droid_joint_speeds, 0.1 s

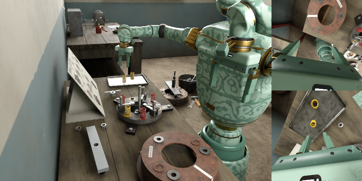R joints 131 93 -117 100 -128 113 -69, 396 -549 140, 0 0 -100, -64 77 0, 42. L joints 138 58 -98 115 164 -129 105, 416 267 323, 0 0 -100, 0 -100 0, 110. Torso joints 247. Base. Camera 907 631 582, -41 -80 -44, -90 45 2

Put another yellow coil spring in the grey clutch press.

[-0.19, 0.05, -0.15, -0.08, 0.18, -0.48, 0.11, 0.62, 0.00, 0.01, 0.00, 0.01, 0.00, 0.00, 0.00, 0.00, 0.000, 0.000, 0.000, 0.00]
